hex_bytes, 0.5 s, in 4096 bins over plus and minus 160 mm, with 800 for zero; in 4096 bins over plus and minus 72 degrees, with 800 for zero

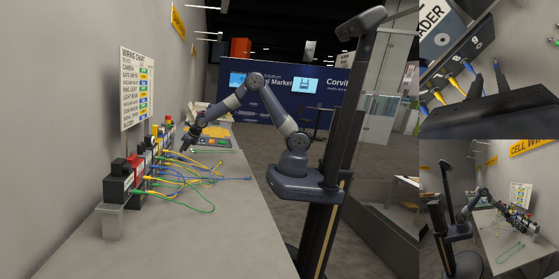R -122 392 1179, -44 87 24, 48 0 88, 30. Base. Camera 474, 2 26 97, 100 -9 0

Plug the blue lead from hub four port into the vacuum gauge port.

8008989157E580C81FBA0800800800
